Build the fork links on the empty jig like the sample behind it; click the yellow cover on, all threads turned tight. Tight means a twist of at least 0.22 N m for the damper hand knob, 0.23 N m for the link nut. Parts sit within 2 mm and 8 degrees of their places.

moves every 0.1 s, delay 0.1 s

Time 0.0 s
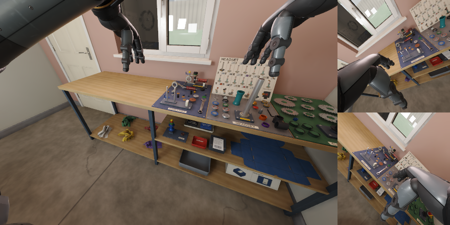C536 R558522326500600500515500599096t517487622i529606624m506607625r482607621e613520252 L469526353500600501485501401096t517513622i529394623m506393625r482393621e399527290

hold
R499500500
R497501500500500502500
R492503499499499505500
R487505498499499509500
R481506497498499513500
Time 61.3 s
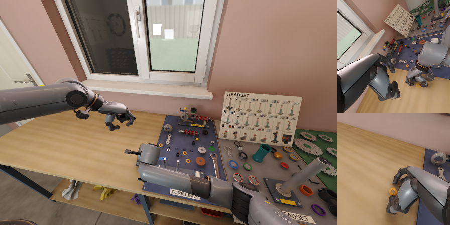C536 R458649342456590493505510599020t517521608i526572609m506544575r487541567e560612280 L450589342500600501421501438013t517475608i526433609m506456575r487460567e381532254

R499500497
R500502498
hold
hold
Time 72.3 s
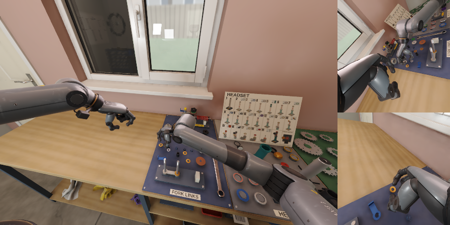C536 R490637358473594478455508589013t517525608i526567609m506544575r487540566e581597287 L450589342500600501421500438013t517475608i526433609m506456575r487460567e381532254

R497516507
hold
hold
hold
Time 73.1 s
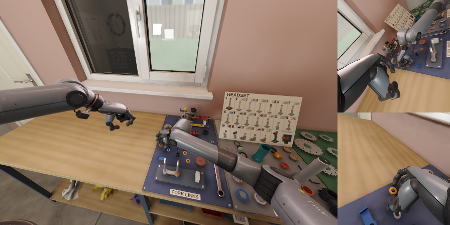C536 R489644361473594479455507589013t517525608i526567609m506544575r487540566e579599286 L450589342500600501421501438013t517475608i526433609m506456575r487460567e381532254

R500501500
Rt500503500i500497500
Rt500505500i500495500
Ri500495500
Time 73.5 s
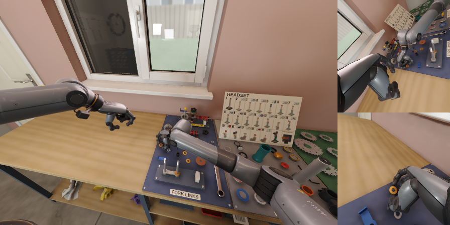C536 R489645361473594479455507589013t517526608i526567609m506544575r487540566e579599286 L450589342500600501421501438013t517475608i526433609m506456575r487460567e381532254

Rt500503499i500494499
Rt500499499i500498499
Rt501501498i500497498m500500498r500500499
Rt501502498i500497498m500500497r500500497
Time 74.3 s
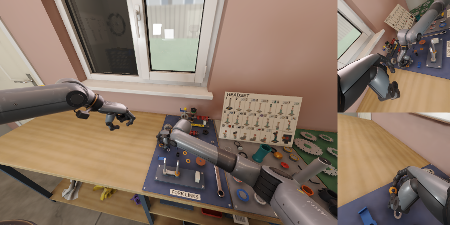C536 R489645361473594479455507589008t517529608i525562609m506544572r487540564e578599286 L450589342500600501421501438013t517475608i526433609m506456575r487460567e381532254

R500498500t501507497m500500497r500500497
R500489499500499500500
R500478497500496500500m500500497r500500497e506488505
R501468492500488500500t502506498m500500497
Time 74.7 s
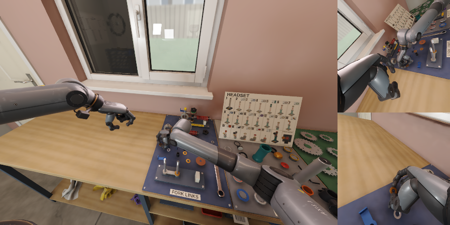C536 R489642360473594479454507589007t516529608i525561609m506544568r487540560e580597287 L450589342500600501421501438013t517475608i526433609m506456575r487460567e381532254

R502463485500478500500t502503499i500496499m500500497r500501498
R503464479500472500500i500497499m500501498
R503469476500470500500t502504498i500496498r500502499
R503473474499469500500t502505498
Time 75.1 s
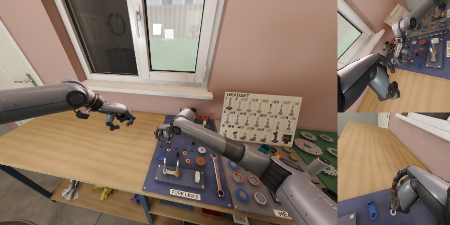C536 R490629354480594473432507573007t517529608i525561609m506544565r487541558e583590290 L450589342500600501421501438013t517475608i526433609m506456575r487460567e381532254

R503477472499469500500t502506497i500495497
R504480470499470500500t502507497i500494497m500500499
R504482468499470500500r500500499
R505484465499469500500
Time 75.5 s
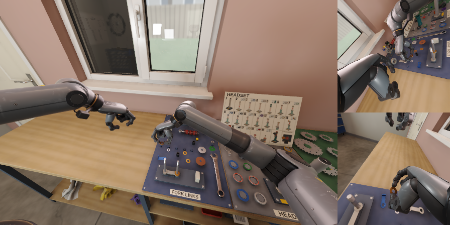C536 R492619342494594467407507537008t517529608i525561609m506545564r486542557e583585292 L450589342500600501421501438013t517475608i526433609m506456575r487460567e381532254

R505486461499470500500
R505489461500476500500
R505494464500483500500
R504502473499491500500
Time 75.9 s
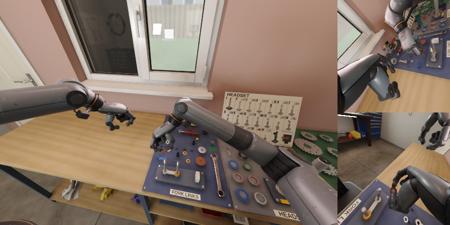C536 R494613327508594468400507497008t517529608i525561609m506545563r486542556e583584292 L450590342500600500421501438013t517475608i526433609m506456575r487460567e381532254

R503507484
R501506493i500495498
Rt501504498i500497499
R500500500m500500501r500500501
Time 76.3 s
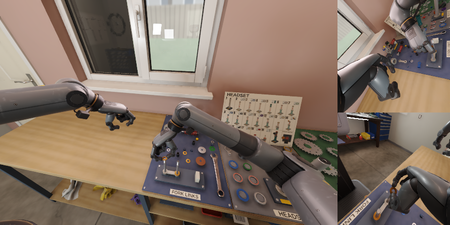C536 R495614319510594468401507489008t517529608i525561609m506545563r486542556e586586290 L450589342500600501421501438013t517475608i526433609m506456575r487460567e381532254

Rt501503499m500500502r500500502
Re501494502
R500500500500499500500m500500502r500499502e505481505
Re508468507
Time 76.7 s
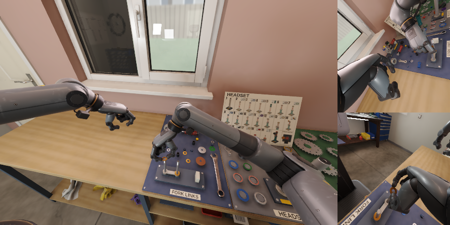C536 R495614319510594467401507489008t517529608i525561609m506545565r487542558e586585290 L450589342500600501421501438013t517475608i526433609m506456575r487460567e381532254

Re509463506
Rt501504498e507461505
Re503459505
Re500460504
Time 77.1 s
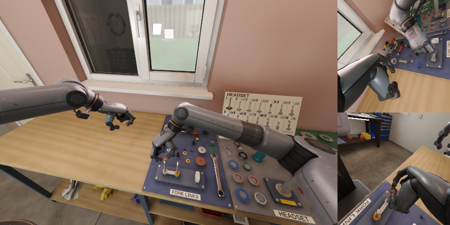C536 R495615319511594467401507488008t517528608i525561609m506545566r487541559e589570293 L450589342500600501421501438013t517475608i526433609m506456575r487460567e381532254

Rr500501499e498465502 Le500500501
Rm500500499
R501500500e499490500
Re500497500
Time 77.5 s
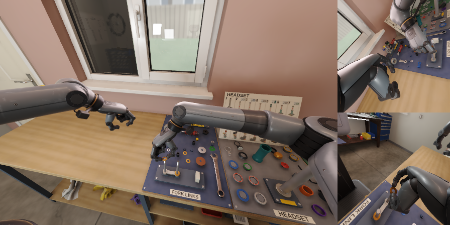C536 R495615319510594467401507489008t517528608i525561609m506545566r487542558e589556294 L450589342500600501421501438013t517475608i526433609m506456575r487460567e381533254

hold
hold
R500491500
R499481500
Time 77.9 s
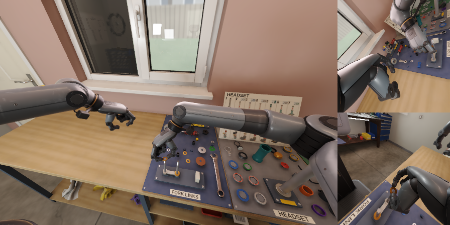C536 R496615319510594467401507489008t517528608i525561609m506545565r487542558e589556294 L450590342500600501421501438013t517475608i526433609m506456575r487460567e381532254

R496481502
R492491505500502499500
R483506511500507500500
R476520515500512500500
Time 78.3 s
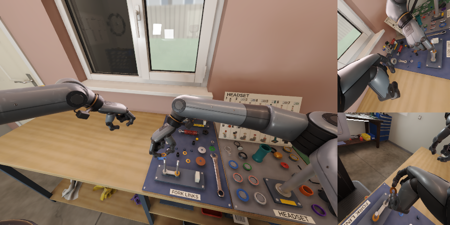C536 R493609321510594467401508491008t517528608i525561609m506545565r487542558e586554296 L450589342500600501421501438013t517475608i526433609m506456575r487460567e381532254

R474526516500516500500i500496498e483505508
R475527516501518500500t502505498i500495498m500500499r500500499
R477526515501520500500t502506498i500495497
R478525514501520501500t502507497i500494497
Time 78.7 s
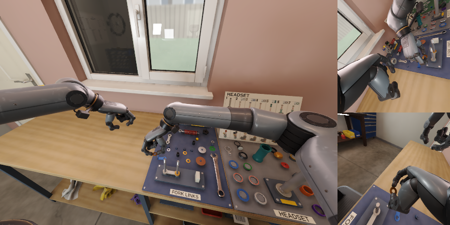C536 R483618326504594466401508511008t517528608i525561609m506545565r487542558e581556298 L450589342500600500421500438013t517475608i526433609m506456575r487460567e381532254

R478525514501520501500i500493497m500500499
R478525514501520501500
R477527514501520500500e480496505
R476529514501519500500r500501499e474496506
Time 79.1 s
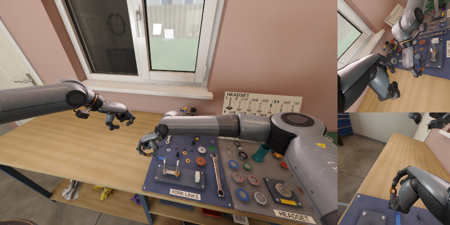C536 R472630333492594467410507542008t517528608i525561609m506545564r487542557e572557300 L450589342500600501421500438013t517475608i526433609m506456575r487460567e381532254

R475531515501517501500e471503506
R476532514500514501500e470509504
R483527511500508500500e477514502
R490520507501503500500e484512501
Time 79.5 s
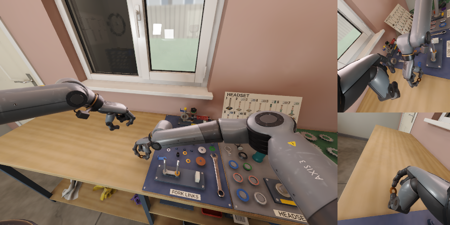C536 R462642339485594469421508561008t517528608i525561609m506545564r486543556e561560302 L450589342500600501421501438013t517475608i526433609m506456575r487460567e381532254

R496512504e492507500
R499508501t502505498i500495498
R499505500t501503499i500497499r500499501
R500504500i500497498m500500502r500499502
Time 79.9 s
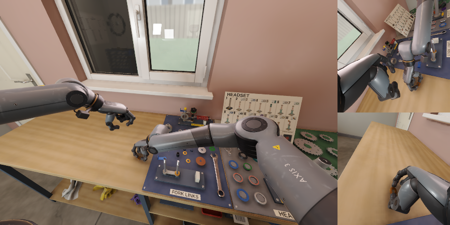C536 R460648341485594469422507562008t517528608i525561609m506545564r486543556e558563302 L450589342500600501421500438013t517475608i526433609m506456575r487460567e381532254

R500503500
R500503500r500499502
R500503500
R501503500t501504499m500500501
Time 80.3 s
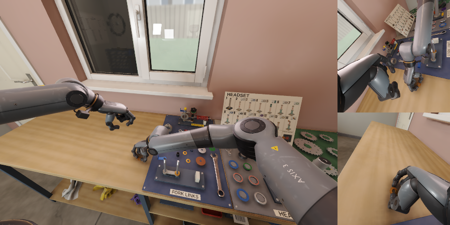C536 R460649341484594470422507562008t517528608i525561609m506545565r487542558e558564302 L450589342500600501421501438013t517475608i526433609m506456575r487460567e381532254

Rt501505498i500496498
Ri500495498m500500499r500501499
Rt501506498i500494497m500500498r500501498
hold
